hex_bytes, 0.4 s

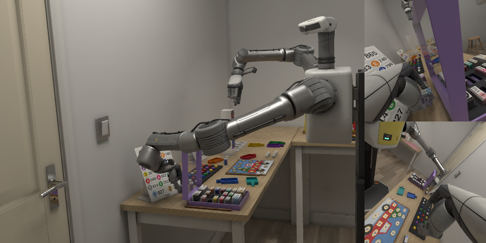R 277 265 2201, -1 100 -1, -43 -1 -90, 23, tips 14 24 134, 16 79 135, 6 46 80, -11 44 71. L -37 554 1705, 33 94 10, -34 22 -91, 6, tips 16 -34 134, 17 -65 135, 7 -48 72, -11 -45 63. Base. Camera 609, -1 16 99, 100 6 0

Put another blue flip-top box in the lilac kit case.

800800800800800800C798008008008008008008008008008008008007FC7B4751800800800FFF8008008008008008008017F87E48007F87F3800800800
